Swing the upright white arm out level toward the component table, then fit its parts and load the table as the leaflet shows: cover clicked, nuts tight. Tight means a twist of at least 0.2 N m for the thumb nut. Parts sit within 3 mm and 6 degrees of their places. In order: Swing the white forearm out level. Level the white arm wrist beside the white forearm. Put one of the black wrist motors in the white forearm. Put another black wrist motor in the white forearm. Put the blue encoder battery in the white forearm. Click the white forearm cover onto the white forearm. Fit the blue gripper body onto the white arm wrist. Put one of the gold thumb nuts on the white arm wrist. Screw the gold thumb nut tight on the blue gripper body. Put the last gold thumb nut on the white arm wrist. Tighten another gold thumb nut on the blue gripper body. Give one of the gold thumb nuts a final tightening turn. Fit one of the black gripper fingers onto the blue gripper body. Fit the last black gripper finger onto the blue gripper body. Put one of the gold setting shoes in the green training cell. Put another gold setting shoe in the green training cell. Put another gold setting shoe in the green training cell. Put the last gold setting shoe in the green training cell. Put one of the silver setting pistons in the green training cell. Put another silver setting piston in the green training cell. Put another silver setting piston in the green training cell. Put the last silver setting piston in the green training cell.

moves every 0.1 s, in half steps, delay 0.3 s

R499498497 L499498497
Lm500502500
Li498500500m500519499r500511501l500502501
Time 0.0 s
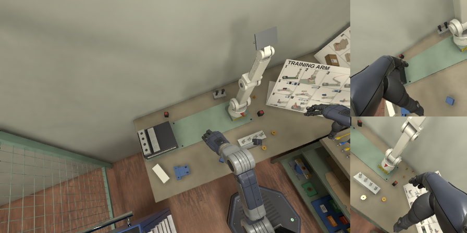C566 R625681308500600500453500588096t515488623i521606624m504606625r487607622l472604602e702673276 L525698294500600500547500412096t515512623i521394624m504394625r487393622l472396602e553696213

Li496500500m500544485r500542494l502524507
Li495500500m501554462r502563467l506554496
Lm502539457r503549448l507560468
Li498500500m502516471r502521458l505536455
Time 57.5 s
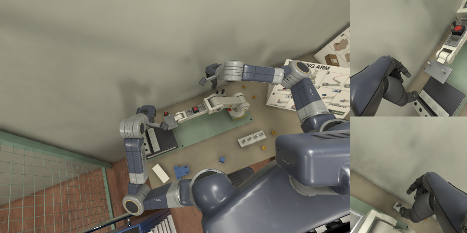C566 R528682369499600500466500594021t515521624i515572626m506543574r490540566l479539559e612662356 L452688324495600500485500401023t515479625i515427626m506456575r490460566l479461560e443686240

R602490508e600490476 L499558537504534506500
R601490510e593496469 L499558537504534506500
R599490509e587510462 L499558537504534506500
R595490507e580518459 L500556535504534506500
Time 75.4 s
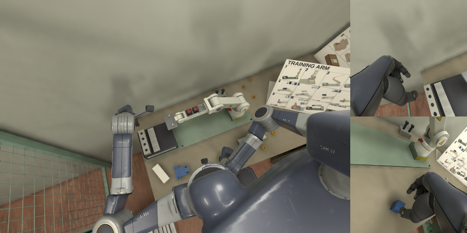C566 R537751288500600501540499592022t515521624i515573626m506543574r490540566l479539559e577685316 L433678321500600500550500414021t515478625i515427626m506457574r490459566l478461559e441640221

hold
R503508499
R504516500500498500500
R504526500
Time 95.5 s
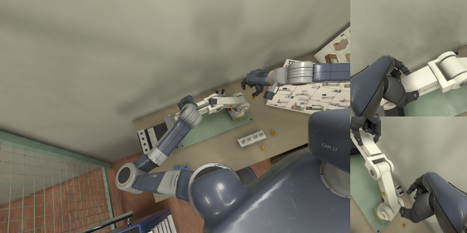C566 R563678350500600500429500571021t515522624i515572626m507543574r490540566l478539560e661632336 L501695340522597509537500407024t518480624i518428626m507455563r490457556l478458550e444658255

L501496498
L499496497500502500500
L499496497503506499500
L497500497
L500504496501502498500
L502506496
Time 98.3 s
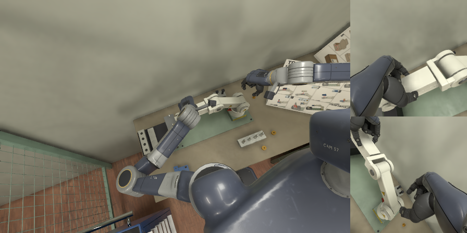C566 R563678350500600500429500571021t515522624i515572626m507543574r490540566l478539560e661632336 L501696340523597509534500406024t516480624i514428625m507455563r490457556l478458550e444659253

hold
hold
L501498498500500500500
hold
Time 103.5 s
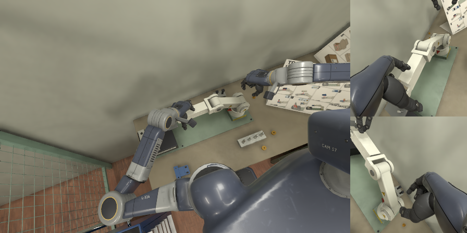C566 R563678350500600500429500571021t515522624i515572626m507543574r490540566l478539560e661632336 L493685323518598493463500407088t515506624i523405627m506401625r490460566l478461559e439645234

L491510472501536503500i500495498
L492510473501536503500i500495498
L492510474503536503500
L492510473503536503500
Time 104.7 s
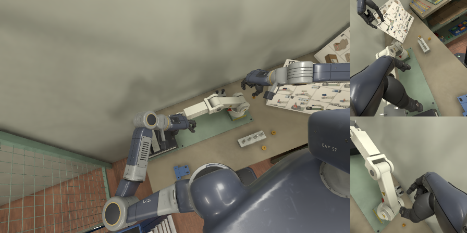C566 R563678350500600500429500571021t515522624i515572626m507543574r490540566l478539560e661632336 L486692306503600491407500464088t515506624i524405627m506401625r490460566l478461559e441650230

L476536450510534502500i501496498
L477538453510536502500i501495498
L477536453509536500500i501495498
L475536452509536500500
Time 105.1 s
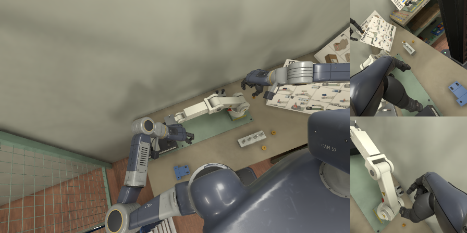C566 R563678350500600500429500571021t515522624i515572626m507543574r490540566l478539560e661632336 L481700295500600497400500493087t515506624i523405627m506401625r490460566l478461559e444652222

L475538452509534500500i500496498e511498474
L480542456507534499500i500496498e506498485
L485546465503536499500i500496498
L492550474500536500500i500496498
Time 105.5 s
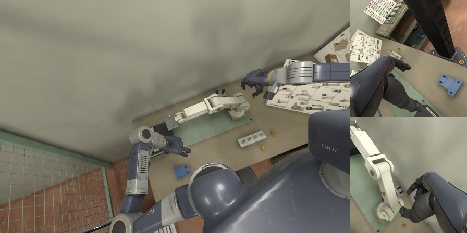C566 R563678350500600500429500571021t515522624i515572626m507543574r490540566l478539560e661632336 L476707287500600504401500517088t515506624i524405627m506401625r490460566l478461559e447654217

L495552482499536502500i500496498
L498556486497536501500i500496498
L499556487497536503500i501496498
L500556485497536503500i501496498
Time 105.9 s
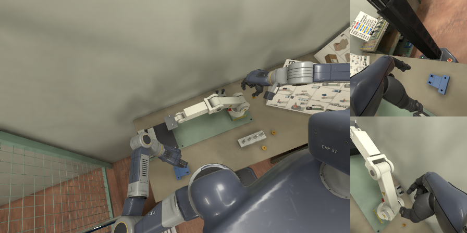C566 R563678350500600500429500571021t515522624i515572626m507543574r490540566l478539560e661632336 L472719279503600507411500545088t515506624i523405627m506401625r490460566l478461559e447655217

L500556485497536503500i501495498e490506537
L500556485498536504500i500495498
L498556486498536504500
L499558487498536504500i500496498
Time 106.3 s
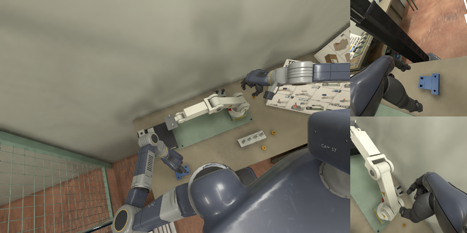C566 R563678350500600500429500571021t515522624i515572626m507543574r490540566l478539560e661632336 L472730276503600504424500565087t515506624i523405627m506401625r490460566l478461559e446658223

L500558485498536504500i500496498
L500554485498534504500i501496498
L500552485499534502500i501496498
L499542488499528502500i501496498
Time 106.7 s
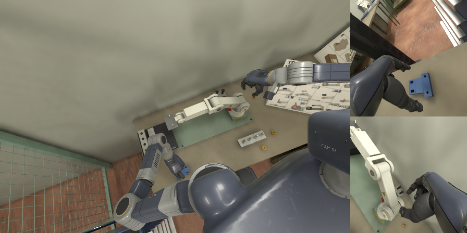C566 R563678350500600500429500571021t515522624i515572626m507543574r490540566l478539560e661632336 L471745273502600501448500585088t515506624i523405627m506401625r490460566l478461559e446661232

L500528491499518502500i500496498
L501516494499510502500i500496498
Li500496498
Li500496498
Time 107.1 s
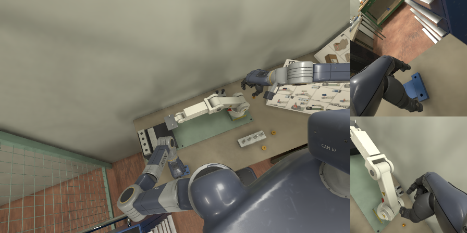C566 R563678350500600500429500571021t515522624i515572626m507543574r490540566l478539560e661632336 L471755270500600500469500595088t515506624i524405627m506401625r490460566l478461559e446664237

Li500495498
hold
hold
Li501496498
L502504501i501496498
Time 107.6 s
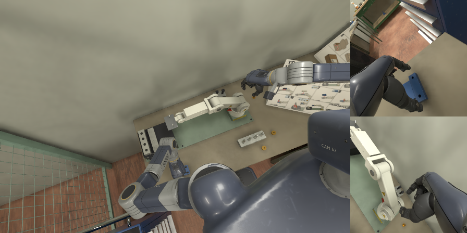C566 R563678350500600500429500571021t515522624i515572626m507543574r490540566l478539560e661632336 L471756270500600500471500596088t515506624i523405627m506401625r490460566l478461559e446664238

L502512501i501496498
L502522501i500496498
L503530499i500496498
L503528499i500496498
L501520498i500496498
L499512497i500496498
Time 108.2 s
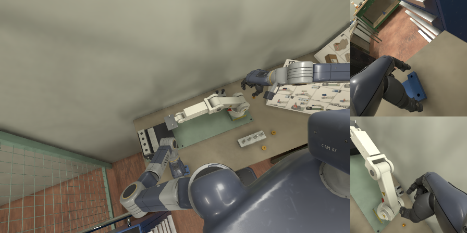C566 R563678350500600500429500571021t515522624i515572626m507543574r490540566l478539560e661632336 L471759270500600500471500596088t515506624i524405627m506401625r490460566l478461559e447665239

Li501496498
Li501495498
Lt500495500i501490497m500505500
hold
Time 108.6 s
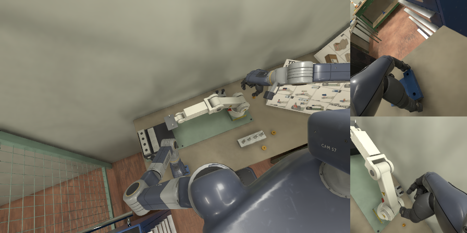C566 R563678350500600500429500571021t515522624i515572626m507543574r490540566l478539560e661632336 L471764270500600499471500596088t515506624i523405627m506401625r490460566l478461559e449668240

Lt500496500i500493498m500505500
Lt500496500m500505500
Lt500496500i500497499m500505500
Lt500496500m500505500
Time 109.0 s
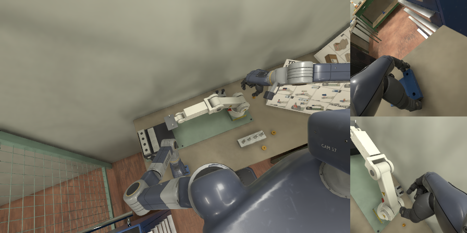C566 R563678350500600500429500571021t515522624i515572626m507543574r490540566l478539560e661632336 L471764270500600500471500596084t515501625i524399626m506405625r490460566l478461559e449668240

Lt500493501i500502501m500503500
Lt501480500i500508502m500510499r500500498l501500498
Lt502467497i499515503m500516498r500500497
Lt501466496i499514502m500519497r500500497l501500497
Lt501467495i499512501m500522497r500500497
Lt500467495m500523497r500500497l500500498
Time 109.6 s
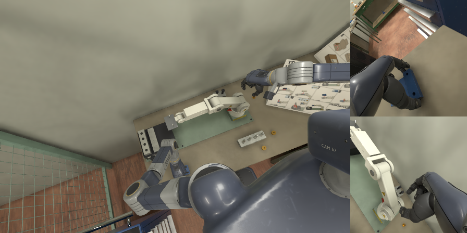C566 R563678350500600500429500571021t515522624i515572626m507543574r490540566l478539560e661632336 L471764270500600500471500596075t516495625i523404627m506407625r490460565l479461558e449668240

Lr500500497l500500498
Lr500500497l500499498
hold
L502496501500498500500r500499497l500499498
L502486501
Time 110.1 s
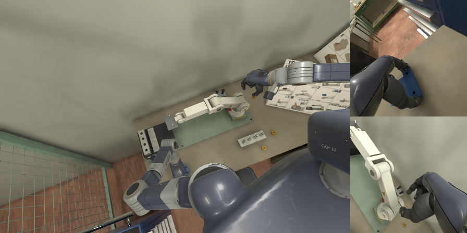C566 R563678350500600500429500571021t515522624i515572626m507543574r490540566l478539560e661632336 L471764270500600500471500596072t516494625i523406627m506407625r490460561l479461555e449668240

L500472500500494500500
L498450504501484498500i500510501r499499499l500499498
L499428508501476498500e485468474
L500412511501470498500e485464469
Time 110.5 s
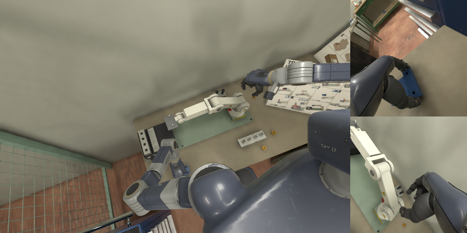C566 R563678350500600500429500571021t515522624i515572626m507543574r490540566l478539560e661632336 L471762270500600500470500595072t516494625i523406627m506407625r490459557l478459552e448667239

L499408513501466498500t500467495r500498499e488466464
L499408513502462496500e491470461
L499408513502462496500e495472463
L499410513503462499500e498474464
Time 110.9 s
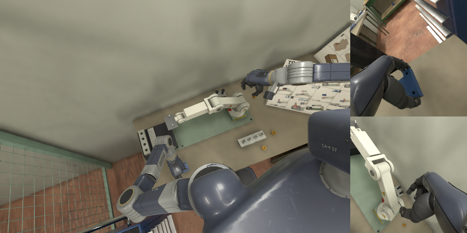C566 R563678350500600500429500571021t515522624i515572626m507543574r490540566l478539560e661632336 L471746272501600501452500588072t516494625i523406627m506407625r490458556l478458551e445660232

L501414513503464499500e500478470
L500426515501464498500e500482476
L500438520501462498500e501488483
L498450523501462498500e501492487
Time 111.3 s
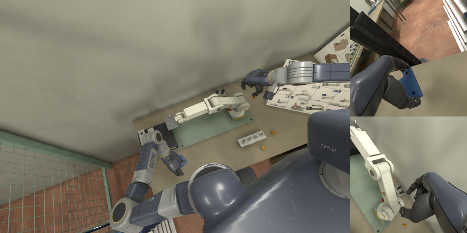C566 R563678350500600500429500571021t515522624i515572626m507543574r490540566l478539560e661632336 L470729275502600502432500573072t515494625i523406627m506407625r490457556l478458550e445655225

L500460524500464500500
L499464526500462500500
L499462526500462500500
L498462523500464500500
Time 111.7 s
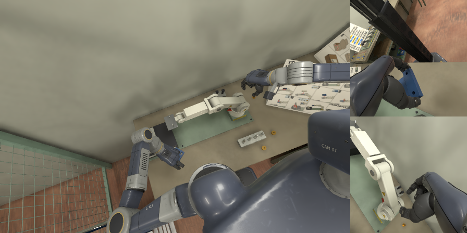C566 R563678350500600500429500571021t515522624i515572626m507543574r490540566l478539560e661632336 L470715280502600503414500551072t515494625i523406627m506407625r490457556l478458550e445652221

L500462524502464501500
L499462526502462501500e501494492
L499462526500462500500e500490491
L500462524500462500500e499488493
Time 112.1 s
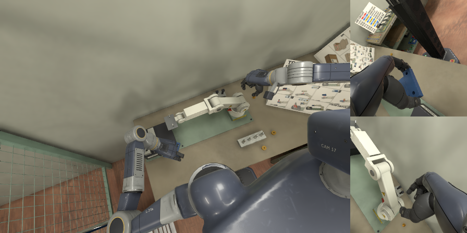C566 R563678350500600500429500571021t515522624i515572626m507543574r490540566l478539560e661632336 L469706286501600503402500522072t515494625i523406627m506407625r490457556l478458550e446652219

L500462524502464501500
L499462526502464501500
L499464526500462500500
L500468524501462498500
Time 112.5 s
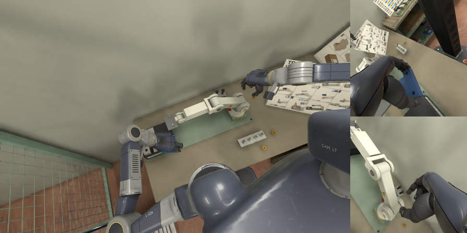C566 R563678350500600500429500571021t515522624i515572626m507543574r490540566l478539560e661632336 L469698292499600503400500493072t515494625i523406627m506407625r490457556l478458550e445650217

L502476525501464498500
L503484528500464500500e499494497
L504488530502464501500e499492497
L505490528502462501500
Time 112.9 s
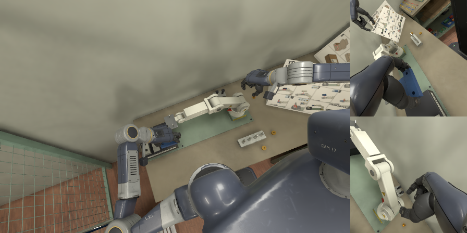C566 R563678350500600500429500571021t515522624i515572626m507543574r490540566l478539560e661632336 L469691298499600503406500465072t515494625i523406627m506407625r490457556l478458550e446649216

L506492527500462500500
L505492528500464500500
L505490528500464500500
L505490528500462500500e494490504
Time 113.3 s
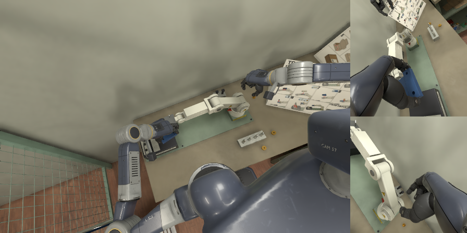C566 R563678350500600500429500571021t515522624i515572626m507543574r490540566l478539560e661632336 L469689305498600502420500440072t515494625i524406627m506407625r490457556l478458550e446648215

L505490528502462501500e493486506
L505492528502462501500e492488508
L504492526501462498500e493488512
L503494523501464498500
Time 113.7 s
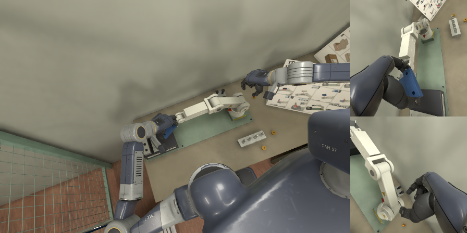C566 R563678350500600500429500571021t515522624i515572626m507543574r490540566l478539560e661632336 L470688312498600501440499420072t515494625i524406627m506407625r490457556l478458550e445646216

L503498523500464500500
L504500521500462500500
L503500519500462500500
L501502518502462501500
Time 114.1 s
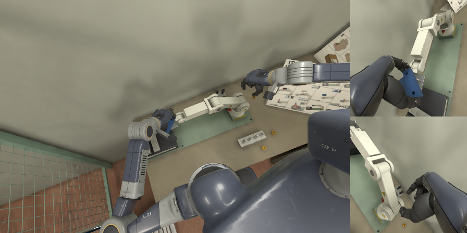C566 R563678350500600500429500571021t515522624i515572626m507543574r490540566l478539560e661632336 L470687317499600500461500408072t515494625i524406627m506407625r490457556l478458550e443644218

L503502519502462501500
L503502519500462500500
L503502519500464500500
L501504518500464500500
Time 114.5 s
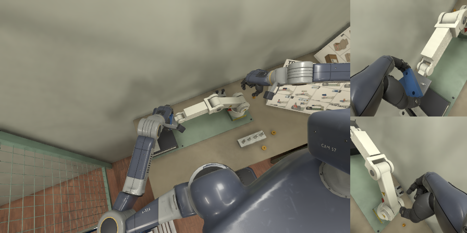C566 R563678350500600500429500571021t515522624i515572626m507543574r490540566l478539560e661632336 L470688322499600500492500400072t515494625i524406627m506407625r490457556l478458550e441644224

L501504518500464500500e493510541
L502510516502468501500e495514535
L502518510502476501500e500516529
L503520503500488500500
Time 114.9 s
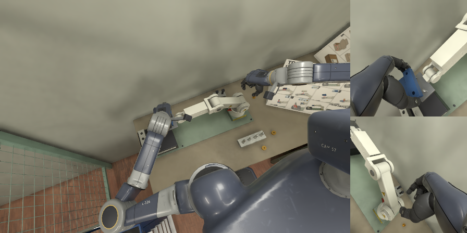C566 R563678350500600500429500571021t515522624i515572626m507543574r490540566l478539560e661632336 L470689327500600500520500402072t515494625i524406627m506407625r490457556l478458550e440647232

L502516501500496500500
L503508499
hold
hold
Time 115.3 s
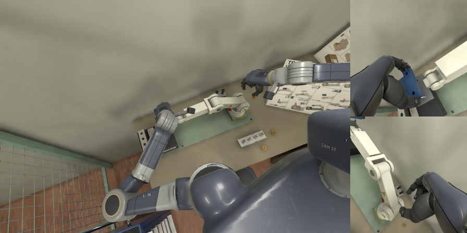C566 R563678350500600500429500571021t515522624i515572626m507543574r490540566l478539560e661632336 L470693329500600500534500406072t515494625i524406627m506407625r490457556l478458550e441650235

L502498496499500502500
L502498495497500507500
L503500493496500514500
L505502493496500514500
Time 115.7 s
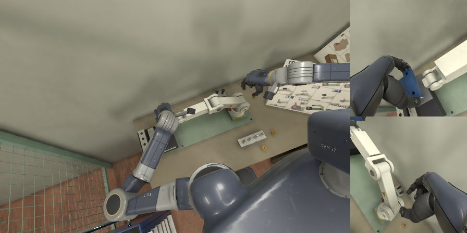C566 R563678350500600500429500571021t515522624i515572626m507543574r490540566l478539560e661632336 L470694329500600500534500406072t515494625i524406627m506407625r490457556l478458550e441651235

L505504493495502511500
L502504495
L502506496
L502508496
